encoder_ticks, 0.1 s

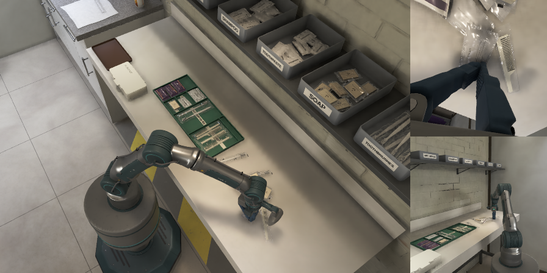R joints 49 29 85 0 63 108, 426 -460 14, 3 -4 -100, 38 -92 5, 0. Torso joints 18. Base. Camera -61 -843 1422, 32 49 -81, 84 -55 0
2608,2381,3010,2044,2767,3281,0,18,0,0,2048

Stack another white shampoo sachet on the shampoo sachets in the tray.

2640,2376,3022,2054,2762,3092,0,18,0,0,2048
